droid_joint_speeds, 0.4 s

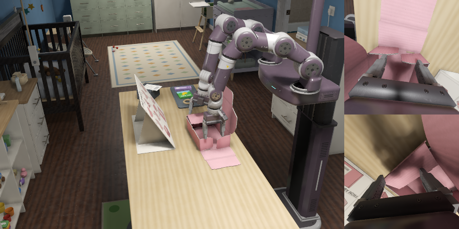R joints -14 57 3 104 -30 8 -16, 480 -100 87, 17 -3 -99, -84 51 -16, 94. L joints -10 52 15 94 0 18 -75, 463 116 83, 2 0 -100, 100 7 2, 77. Torso joints 846. Base. Camera 874 1510 961, -13 -88 -47, -98 17 -4

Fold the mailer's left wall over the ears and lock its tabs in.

[0.00, -0.24, 0.45, -0.21, -0.51, 0.03, 0.91, 0.00, 0.00, 0.04, -0.02, -0.04, 0.03, 0.07, -0.03, 0.24, 0.000, 0.000, 0.000, 0.000]
